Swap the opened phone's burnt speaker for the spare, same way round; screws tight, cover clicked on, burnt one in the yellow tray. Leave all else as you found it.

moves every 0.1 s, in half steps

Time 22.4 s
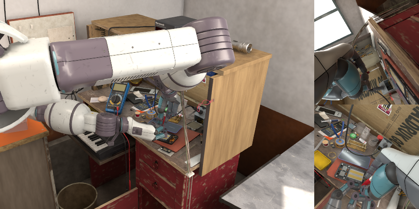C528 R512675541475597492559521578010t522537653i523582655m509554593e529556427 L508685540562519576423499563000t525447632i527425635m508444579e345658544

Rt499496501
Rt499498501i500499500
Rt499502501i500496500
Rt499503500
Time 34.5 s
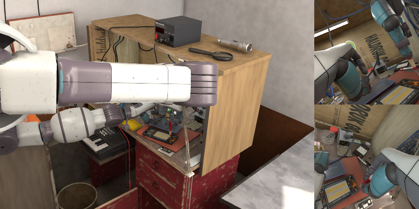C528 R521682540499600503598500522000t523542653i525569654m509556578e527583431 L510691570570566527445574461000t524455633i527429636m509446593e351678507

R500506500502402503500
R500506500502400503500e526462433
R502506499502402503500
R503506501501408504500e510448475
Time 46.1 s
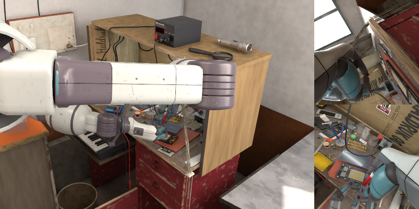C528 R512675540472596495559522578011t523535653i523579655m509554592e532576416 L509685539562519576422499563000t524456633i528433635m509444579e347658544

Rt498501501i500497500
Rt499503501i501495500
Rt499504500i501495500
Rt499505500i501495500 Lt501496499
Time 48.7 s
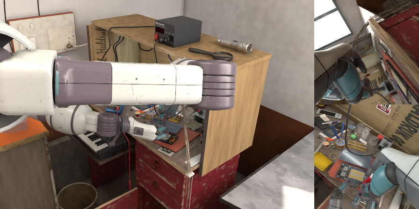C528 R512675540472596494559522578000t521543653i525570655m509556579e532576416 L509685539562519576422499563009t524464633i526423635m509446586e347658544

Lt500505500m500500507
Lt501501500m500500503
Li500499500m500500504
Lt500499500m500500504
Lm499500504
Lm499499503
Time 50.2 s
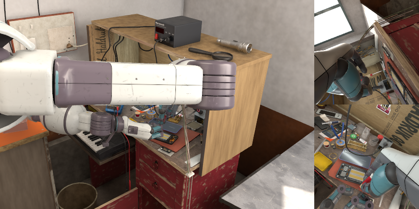C528 R512675540472596495559522578000t521544653i525570655m509556579e532576416 L503683536559525577420503560003t524458633i527424635m509446593e341658543

R509504499507490488500 L466500558455478496500t500503499i500504499m500500498
R511504495511486483500e504496488 L473500558455478496500t500503500i500501500m500500499
R516504495511484481500 L482500557453476494500t500499500i500502500
R517504494511484481500 L493502552455480489500t500497499i500502499
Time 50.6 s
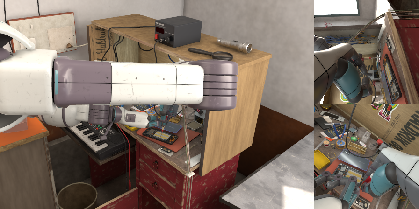C528 R515676540482598498554511584000t521544653i525570655m509556579e533575414 L496684549547551573412525540002t524459633i527427635m509446592e336657544

R516506495511484481500 L503506541456484481500t501492497i501508497m500500497
R516504495511482481500 L511506536459486474500t500498500i500501500m500500501
R514504496511482481500 L516508532458486472500t500498500i500502500m499500500
R511504495509486485500 L521508532460488471500t499502502i499496502m500500502
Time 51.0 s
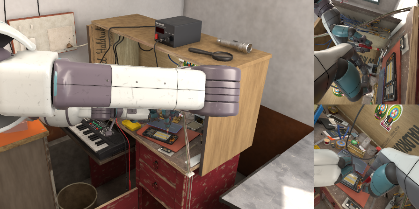C528 R518677539496600504544498590000t521544653i525570655m509556579e534577409 L498686556549564559414548519000t524454632i527431634m509446592e335663537

R506504498 L523510532460488471500m500500501e514538441
L522512531460488471500t500501501e520540435
L523510532460486471500e528540429
L522514531460486471500e535542425
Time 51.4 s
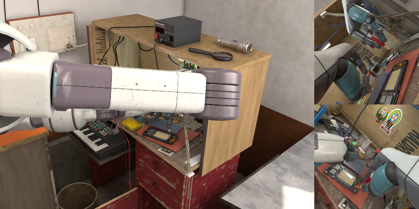C528 R519677539499600506541494591000t521544653i525570655m509556579e534578408 L502688561556569546423564498000t524455633i527428635m509446593e339670525

L524512530462486470500e540538426
L524514530460486471500e545534426
L525510531460486471500
L520510523469490477500
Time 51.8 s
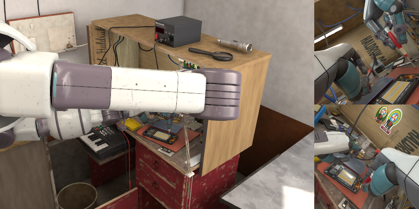C528 R519677539499600506541494591000t521544653i525570655m509556579e534578408 L508691568567568529441573467000t524455633i527428635m509446593e347676512

L509508511485494488500
hold
hold
hold
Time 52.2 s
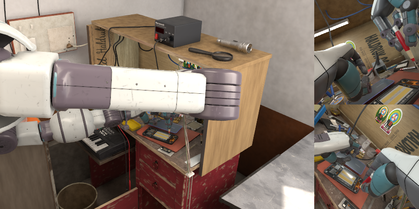C528 R519677539499600506541495591000t521544653i525570655m509556579e534578408 L510692569570566527446574461000t524455633i527428635m509446593e350678507

hold
hold
L502498499
hold
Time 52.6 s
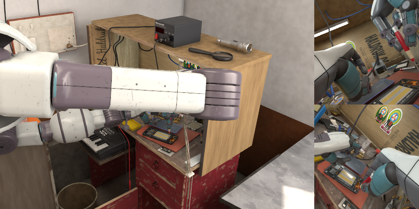C528 R519677539499600506541495591000t521544653i525570655m509556579e534578408 L510692569570566527445574461000t524455633i527428635m509446593e350678507

hold
hold
R500502500500532500500t503513496e495522508
R500504500500562500500
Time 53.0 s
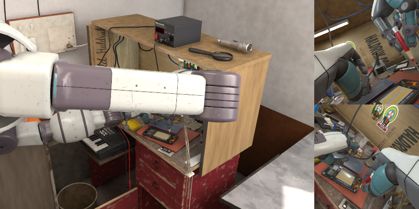C528 R520677539499600506547495588000t521544653i525570655m509556579e533579409 L510691569570566527446574461000t524455633i527428635m509446593e350678507

R498508501502578499500e485552539
R499506503502580496500e480544554
R501506504499580496500
R498506504499580496500e470540575
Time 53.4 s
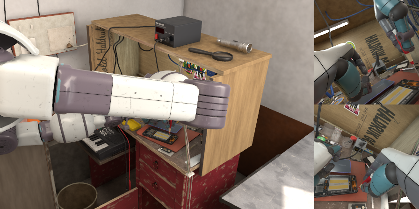C528 R520679539503600507590495544000t522544653i525570655m509556579e530589417 L510691569570566527446574461000t524455633i527428635m509446593e350678507

R498508504498580497500 L500502500
R498506504498580497500e462538582
R501506504498580497500
R501506504498574497500
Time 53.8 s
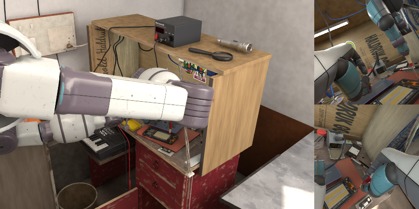C528 R520680539506600504599494490000t522544653i525570655m509556579e523597432 L510691569570566527445574461000t524455633i527428635m509446593e350678507

R499504503498548497500e469524551
R498502501498520497500
hold
hold
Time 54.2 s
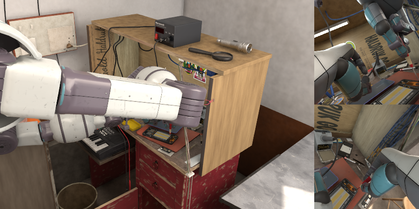C528 R520681539508600502597493475000t522544653i525570655m509556579e519600438 L510691569570566527445574461000t524455633i527428635m509446593e350678507

hold
R500500500
R502504499
R504508495
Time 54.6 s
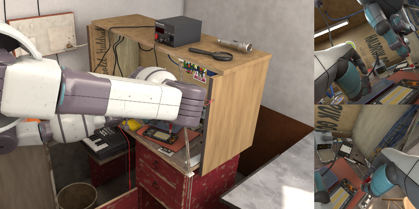C528 R520681539508600502597493476000t522544653i525570655m509556579e519600438 L510691569570566527446574461000t524455633i527428635m509446593e350678507

R504510495
hold
R500504500
R500504500
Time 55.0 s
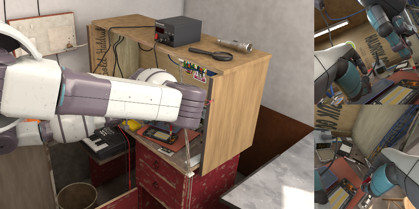C528 R520682539508600502597493476000t522544653i525570655m509556579e519601438 L510691569570566527445574461000t524455633i527428635m509446593e350678507

R500506500
R500504500
hold
R500504500
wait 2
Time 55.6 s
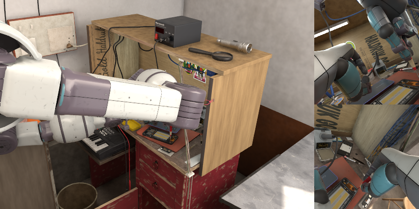C528 R520683539508600502597493476000t522544653i525570655m509556579e519602438 L510691569570566527446574461000t524455633i527428635m509446593e350678507

R500502500500476500500
R503502501500450500500e529474457
R506502498500424500500
R504504499501410502500e545456418
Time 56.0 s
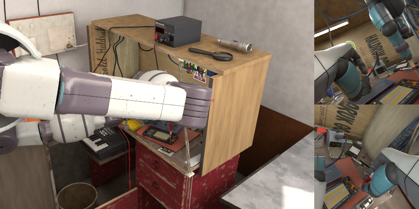C528 R521683539508600504600492505000t523544653i524570655m509556579e523598431 L510691569570566527445574461000t524455633i527428635m509446593e350678507

R503504498499404503500
R504504499499402503500e539454413
R506504501502400503500e533454419
R506504501503400505500
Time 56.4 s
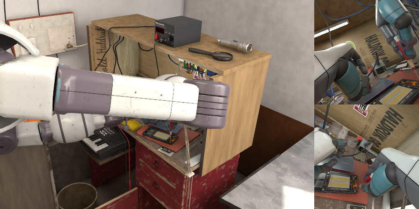C528 R521683540504600506574493567000t523544653i524570655m509556579e531588415 L510691569570566527445574461000t524455633i527428635m509446593e350678507

R504506499501404504500e517438460
R506506501501414504500
R504504502502444503500
R504504502t500513496
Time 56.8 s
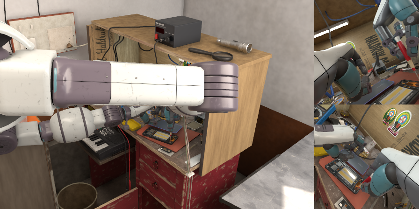C528 R522683540500600507529494596000t523544653i525570655m509556579e533575412 L510691569570566527446574461000t524455633i527428635m509446593e350677507

Re503492501
hold
R500504500501500502500
hold
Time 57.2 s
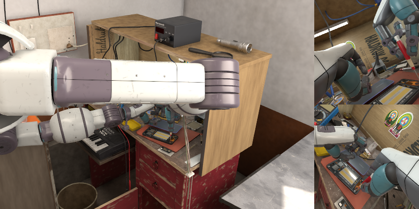C528 R522682540498600508525493597000t522544653i525570655m509556579e533574412 L510691569570566527446574461000t524455633i527428635m509446593e350678507

R500500500
R499496498500506500500
R498496497500536500500e497538485
R496496498500570500500
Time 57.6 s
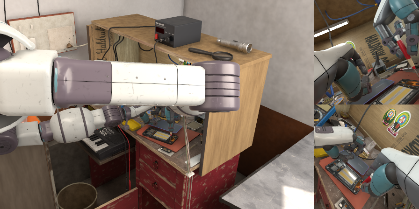C528 R521682540498600508533493594000t522544653i525570655m509556579e533577411 L510691569570566527445574461000t524455633i527428635m509446593e350678507

R496496498499594498500e485574514
R496496498501604497500e478564547
R496496501499610496500
R496500501499612496500e461552597
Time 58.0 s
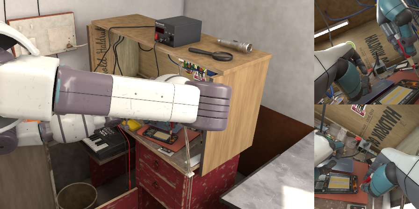C528 R521681539502600508586494550000t522544653i525570655m509556579e530591417 L510691569570566527446574461000t524455633i527428635m509446593e350678507

R493502500498612497500
R496502501495612496500e443550611
R496502501495586496500
R496500501495542496500
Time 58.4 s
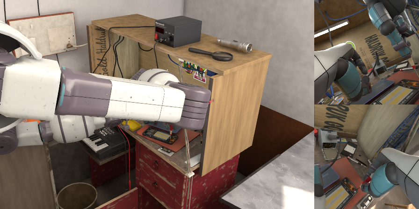C528 R521682539506600504599495485000t522544653i525570655m509556579e520601436 L510691569570566527446574461000t524455633i527428635m509446593e350678507

R497500499496512498500
hold
hold
R500502500
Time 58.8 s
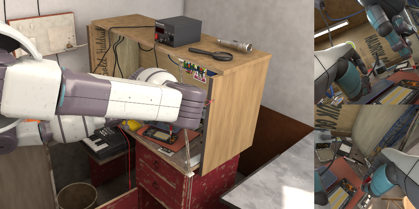C528 R520682539507600502597493475000t522544653i525570655m509556579e519601438 L510691569570566527445574461000t524455633i527428635m509446593e350678507

hold
R501502502 L498502501
R501502502 L498502501
hold
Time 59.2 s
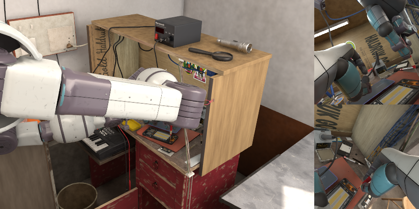C528 R521682539507600501597493475000t522544653i525570655m509556579e519601438 L510691569570566527445574461000t524455633i527428635m509446593e350678507

hold
hold
R498500501
hold
R497502499
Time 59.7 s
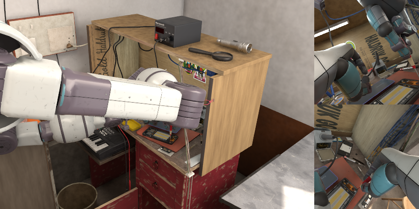C528 R520682539507600501597493475000t522544653i525570655m509556579e519601438 L510692569570566527445574461000t524455633i527428635m509446593e350678507

R497504499
R500506500
hold
R500502500
hold
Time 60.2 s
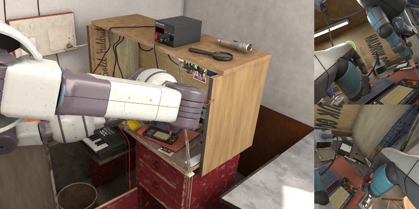C528 R520683539507600502597493475000t522544653i525570655m509556579e519602438 L510691569570566527445574461000t524455633i527428635m509446593e350678507

hold
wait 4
L502498499
hold
hold
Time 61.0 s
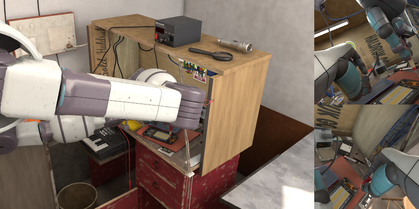C528 R520683539507600502597493475000t522544653i525570655m509556579e519602438 L510691569570566527446574461000t524455633i527428635m509446593e350678507

hold
R500502500500476500500e516484480
R503504501500448500500
R504504499500424500500e540462433 L500500500
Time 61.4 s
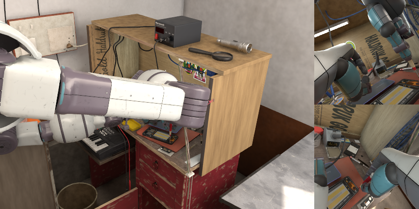C528 R520683540507600502599493492000t522544653i525570655m509556579e521599435 L510691569570566527446574461000t524455633i527428635m509446593e350678507

R504504499501410502500
R504504499501404502500e544456410
R504504499502402503500
R504504499502400503500e533454419
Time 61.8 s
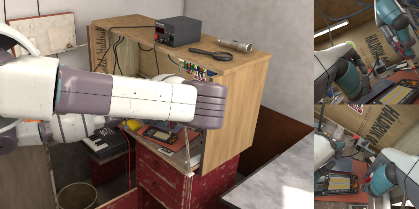C528 R521683540505600506584493553000t522544653i525570655m509556579e529591419 L510691569570566527445574461000t524455633i527428635m509446593e350678507

R504504499502402503500
R506506501501404504500e518436462
R506506501501414504500
R507504503502444503500
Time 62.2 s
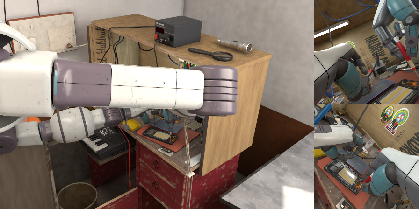C528 R521683541500600507529494596000t522544653i525570655m509556579e533578412 L510691569570566527446574461000t524455633i527428635m509446593e350678507

hold
hold
hold
hold
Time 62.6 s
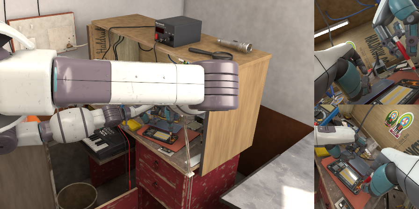C528 R521682541498600507525493597000t522544653i525570655m509556579e533575412 L510691569570566527446574461000t524455633i527428635m509446593e350678507

hold
R502500499
R499494498500506500500
R499494498500536500500e500534488
R496496498500568500500
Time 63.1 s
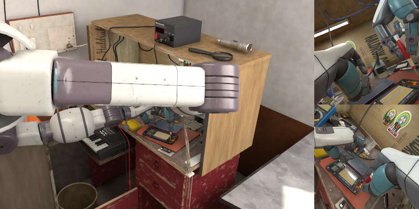C528 R521682541498600507534494594000t522544653i525570655m509556579e533577411 L510691569570566527446574461000t524455633i527428635m509446593e350678507

R498498497502592499500e486572516
R496496498501606497500
R496496501499612496500e467554578
R494502499498612497500e459550598
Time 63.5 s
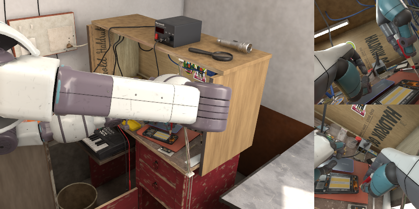C528 R521682539502600507586495550000t521544653i525570655m509556579e529591418 L510691569570566527445574461000t524455633i527428635m509446593e350678507

R496500501499612496500
R496502501497612495500e444554608
R494504499495584496500
R497500502495542496500
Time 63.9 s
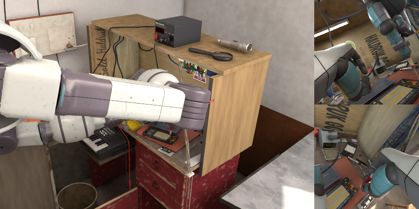C528 R520682539506600504598494481000t521544653i525570655m509556579e520601436 L510692569570566527445574461000t524455633i527428635m509446593e350678507

hold
hold
hold
hold
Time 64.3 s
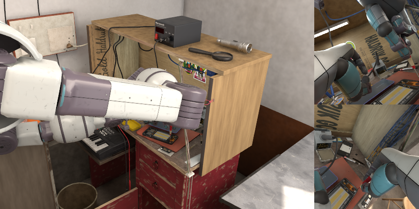C528 R520682539508600502597493476000t521544653i525570655m509556579e519602438 L510691569570566527445574461000t524455633i527428635m509446593e350678507

hold
hold
hold
R502502499
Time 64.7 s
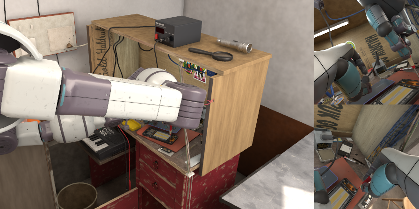C528 R520682539508600502597493476000t521544653i525570655m509556579e519602438 L510691569570566527446574461000t524455633i527428635m509446593e350678507

hold
R502504499 L498502501
hold
R500504500
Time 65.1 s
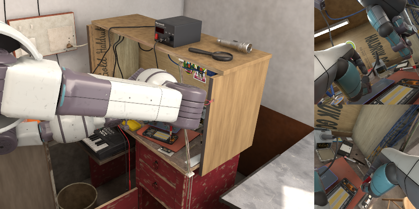C528 R520682539508600502597493476000t521544653i525570655m509556579e519602438 L509692569570566527445574461000t524455633i527428635m509446593e350678507

R500504500
hold
hold
R500502500
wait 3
R500504500500488500500
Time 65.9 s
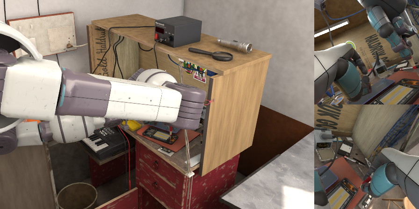C528 R520683539508600502597493476000t521544653i525570655m509556579e519602438 L509692569570566527445574461000t524455633i527428635m509446593e350678507

R500504500500464500500e519480471
R502504499501438502500
R504504499501418502500e542458425
R504504499499406503500
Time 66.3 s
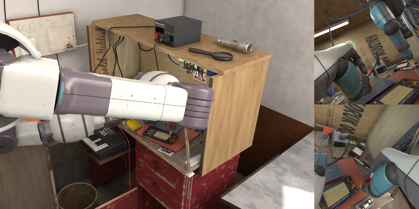C528 R521683540507600505599493513000t521544653i525570655m509556579e524596429 L509692569570566527445574461000t524455633i527428635m509446593e350678507

R504504499499402503500e540456412
R504504499502400503500e535456415
R504504499502400503500
R503506501502402503500e523446447
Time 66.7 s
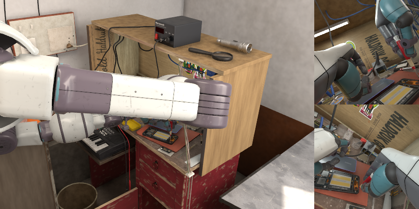C528 R521683540503600506574493567000t521544653i525570655m509556579e531587414 L509692569570566527446574461000t524455633i527428635m509446593e350678507

R504506502501406504500
R506504501502428503500
R506504501502464503500
hold
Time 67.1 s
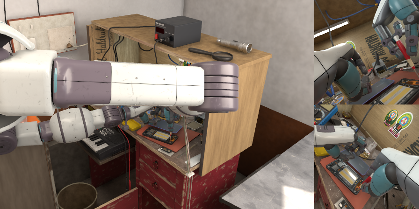C528 R521683541499600507526493596000t521544653i525570655m509556579e533576412 L509692569570566527446574461000t524455633i527428635m509446593e350678507

hold
hold
hold
hold
L503500501
